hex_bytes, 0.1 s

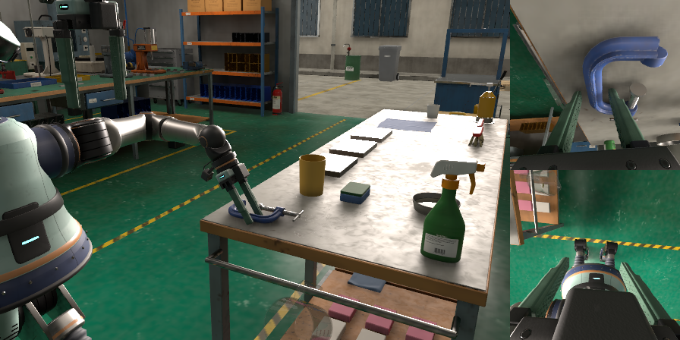R -243 98 678, 0 100 0, -50 0 -87, 80. L -6 462 1042, 46 85 -26, 48 1 87, 41. Camera 1297, 0 31 95, 100 0 0

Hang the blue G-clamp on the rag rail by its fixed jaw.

8008008008008008000008017FE8078017FD80A7B2
